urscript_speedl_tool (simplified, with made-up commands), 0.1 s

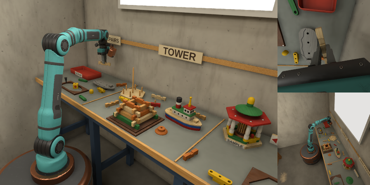R -275 458 1695, 4 100 4, 44 -5 90, 15. Base. Camera 636, 1 40 92, 100 -4 0

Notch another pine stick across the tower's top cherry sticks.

speedl(in_tool([-0.172, -0.174, -0.010, 0.02, 0.00, -0.42]), a=5)
rq_move(255)
set_base([0.000, 0.000, 0.00])
